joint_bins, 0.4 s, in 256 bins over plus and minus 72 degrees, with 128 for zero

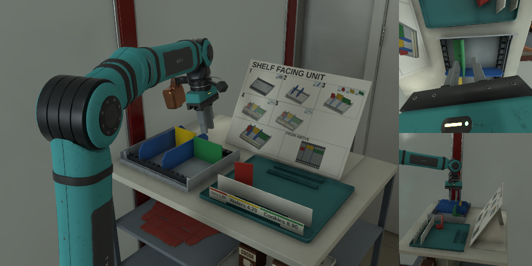R joints -26 3 95 -8 83 -79, 638 241 134, 4 -14 -99, -96 -28 0, 28. Camera -188 -601 658, 62 66 -42, 72 -69 -2

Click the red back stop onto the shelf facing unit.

137 119 140 116 120 108 66
